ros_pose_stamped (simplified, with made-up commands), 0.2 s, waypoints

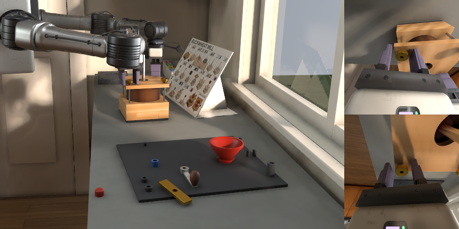R 428 -164 164, 0 0 -100, 99 12 0, 44. L 576 -37 165, 0 0 -100, -33 -94 0, 44. Base. Camera -18 -1810 563, 34 89 -30, 94 -35 2
right_pose: {position: {x: 0.4276, y: -0.1637, z: 0.1637}, orientation: {x: 0.662, y: 0.750, z: 0.000, w: 0.002}}
right_gripper: {position: 0.0435}
left_pose: {position: {x: 0.5760, y: -0.0368, z: 0.1646}, orientation: {x: 0.986, y: -0.169, z: 0.002, w: 0.000}}
left_gripper: {position: 0.0438}
base: {forward: 0.0000, left: 0.0000, turn_left: 0.000}

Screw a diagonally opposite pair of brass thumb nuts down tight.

right_pose: {position: {x: 0.4275, y: -0.1636, z: 0.1636}, orientation: {x: 0.662, y: 0.750, z: 0.000, w: 0.002}}
right_gripper: {position: 0.0035}
left_pose: {position: {x: 0.5760, y: -0.0367, z: 0.1644}, orientation: {x: 0.986, y: -0.169, z: -0.002, w: -0.002}}
left_gripper: {position: 0.0038}
base: {forward: 0.0001, left: 0.0000, turn_left: 0.000}
